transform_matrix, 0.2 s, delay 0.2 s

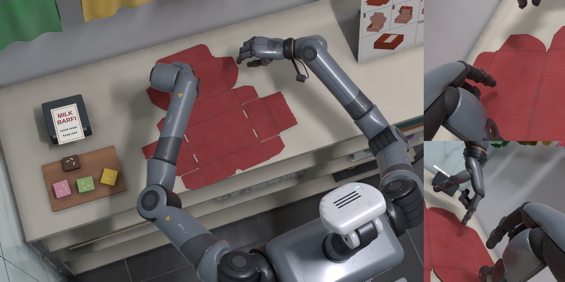R 694 -128 94, 28 46 -84, 45 71 54, 15, tips 17 22 123, 25 63 124, 6 44 74, -13 40 66. L 693 79 64, -16 5 -99, -73 67 15, 71, tips 17 13 122, 29 -105 123, 6 -44 75, -13 -40 67. Base. Camera -21 435 1779, 29 -20 -94, -42 -91 6
right matrix: -0.849 0.445 0.285 0.694 0.529 0.713 0.460 -0.128 0.002 0.541 -0.841 0.094; gripper: 0.015; thumb: 0.017 0.022 0.123; index: 0.025 0.063 0.124; middle: 0.006 0.044 0.074; ring: -0.013 0.040 0.066
left matrix: -0.664 -0.730 -0.160 0.693 -0.744 0.667 0.045 0.079 0.074 0.149 -0.986 0.064; gripper: 0.071; thumb: 0.017 0.013 0.122; index: 0.029 -0.105 0.123; middle: 0.006 -0.044 0.075; ring: -0.013 -0.040 0.067
base: 0.000 0.000 0.000

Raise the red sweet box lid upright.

right matrix: -0.875 0.402 0.271 0.706 0.485 0.723 0.493 -0.124 0.002 0.562 -0.827 0.071; thumb: 0.017 0.024 0.123; index: 0.025 0.068 0.125; middle: 0.006 0.044 0.076; ring: -0.013 0.041 0.067
left matrix: -0.664 -0.730 -0.159 0.704 -0.744 0.667 0.046 0.074 0.072 0.148 -0.986 0.047
